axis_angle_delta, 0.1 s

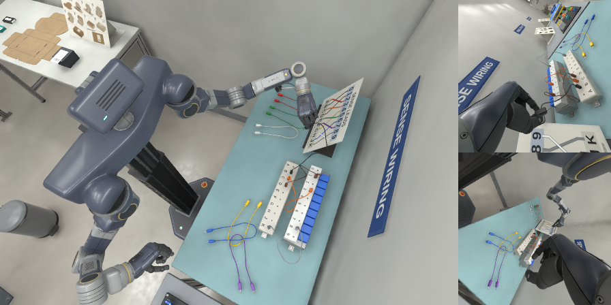R 281 -302 348, 56 10 -82, -18 98 0, 14, tips 15 26 124, 15 68 125, 6 43 74, -10 40 66, -22 39 59. L 530 425 255, 50 -16 -85, -21 93 -30, 3, tips 16 -32 125, 16 -55 126, 7 -45 63, -10 -43 56, -22 -42 51. Base. Camera 574 -204 1222, -29 35 -89, 89 44 -12

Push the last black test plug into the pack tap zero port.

right position: 0.0 0.0 0.0; gripper: 1.4; thumb: 0.0 0.0 0.0; index: 0.0 0.0 0.0; middle: 0.0 0.0 0.0; ring: 0.0 0.0 0.0; little: 0.0 0.0 0.0
left position: 2.2 2.5 1.3; rotation: 0.33 -0.90 -0.28 8.8; gripper: 0.0; thumb: 0.1 -1.1 -0.3; index: 0.2 1.2 -0.4; middle: 0.0 0.0 0.1; ring: 0.0 0.0 0.0; little: 0.0 0.0 0.0
base: 0.0 0.0 0.0
